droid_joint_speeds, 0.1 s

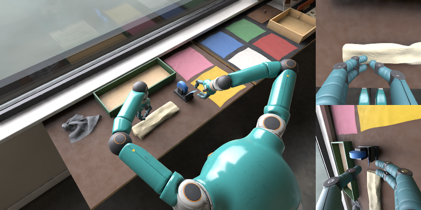R joints 113 95 -83 136 -119 65 75, 523 -256 150, 62 2 -79, -79 -2 -62, 31, tips 0 -24 145, 12 24 146, -12 24 146. L joints 117 46 -78 76 -83 89 -34, 594 87 109, -1 -1 -100, 1 -100 1, 4, tips 0 11 145, 12 -10 147, -12 -10 147. Torso joints 370. Base. Camera -11 424 1119, 49 -35 -80, -60 -80 -2

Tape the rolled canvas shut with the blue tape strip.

[0.00, 0.00, 0.00, 0.00, 0.00, -0.01, 0.00, 0.77, 0.000, 0.000, 0.000, 0.000, 0.000, 0.000, 0.000, 0.000, 0.000, 0.00, -0.01, 0.00, -0.01, 0.00, 0.00, -0.02, 0.97, 0.000, 0.000, 0.000, 0.000, 0.000, 0.000, 0.000, 0.000, 0.000, 0.000, 0.000, 0.000, 0.00]
